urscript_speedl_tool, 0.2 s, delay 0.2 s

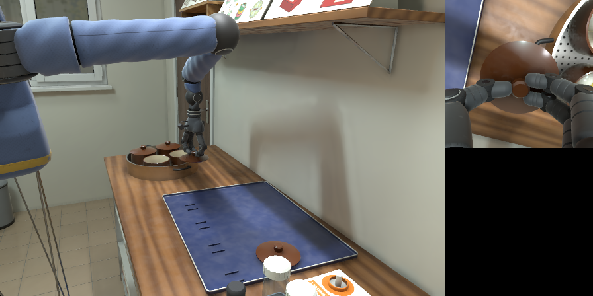R -119 470 1425, 0 100 -1, -62 1 79, 16, tips 0 -21 158, 15 18 160, -15 17 160. Base. Camera 599, 0 29 96, 100 -2 0

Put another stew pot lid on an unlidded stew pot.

speedl(in_tool([-0.053, 0.229, -0.002, 0.00, 0.00, 0.00]), a=5)
rq_move(253)
set_thumb([0.000, 0.000, 0.000])
set_index([0.000, 0.000, 0.000])
set_middle([0.000, 0.000, 0.000])
set_base([0.000, 0.000, 0.00])
